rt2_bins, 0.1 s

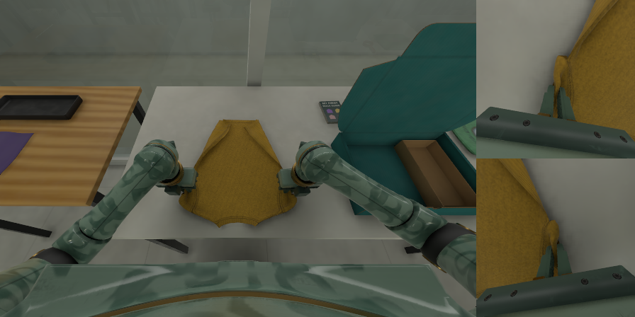R 367 -163 17, 11 6 -99, 8 -100 -5, 8. L 370 167 17, 11 -6 -99, -7 -100 5, 9. Base. Head 0 57. Camera 133 0 565, 54 0 -84, 0 -100 0

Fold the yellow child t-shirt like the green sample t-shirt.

0 128 129 128 128 128 128 235 128 127 129 128 128 128 236 128 128 128 128 128
